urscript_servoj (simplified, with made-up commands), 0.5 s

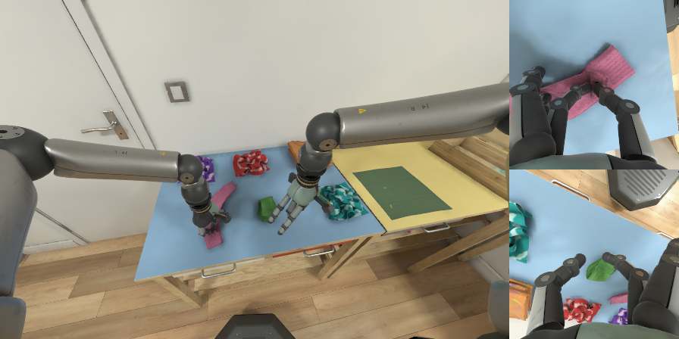R joints 117 34 -117 121 -70 14 48, 451 -155 925, 0 0 -100, -59 81 0, 24, tips 0 -22 145, 23 102 129, 0 20 147, -23 102 129. L joints 99 34 -117 114 -66 -2 143, 454 156 807, 0 -1 -100, -90 43 -1, 0, tips 0 7 146, 23 -78 145, 0 -9 148, -23 -77 145. Torso joints 682. Base. Camera 138 -2 1414, 73 -2 -69, -3 -100 0
right: servoj([2.0433, 0.5940, -2.0360, 2.1054, -1.2172, 0.2357, 0.8337])
right: rq_move(206)
right: set_thumb([0.000, -0.022, 0.145])
right: set_index([0.023, 0.102, 0.129])
right: set_middle([0.000, 0.020, 0.147])
right: set_ring([-0.023, 0.102, 0.129])
left: servoj([1.7308, 0.5881, -2.0487, 1.9938, -1.1531, -0.0390, 2.4961])
left: rq_move(255)
left: set_thumb([0.000, 0.007, 0.146])
left: set_index([0.023, -0.078, 0.145])
left: set_middle([0.000, -0.009, 0.148])
left: set_ring([-0.023, -0.077, 0.145])
set_torso([0.682])
set_base([0.000, 0.000, 0.0000])

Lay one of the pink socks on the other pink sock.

right: rq_move(205)
right: set_index([0.023, 0.103, 0.129])
right: set_middle([0.000, 0.021, 0.146])
right: set_ring([-0.023, 0.103, 0.129])
left: servoj([1.7398, 0.5913, -2.0421, 1.9977, -1.1608, -0.0294, 2.4979])
left: set_thumb([0.000, -0.028, 0.123])
left: set_middle([0.000, 0.038, 0.110])
set_base([0.000, 0.000, 0.0001])
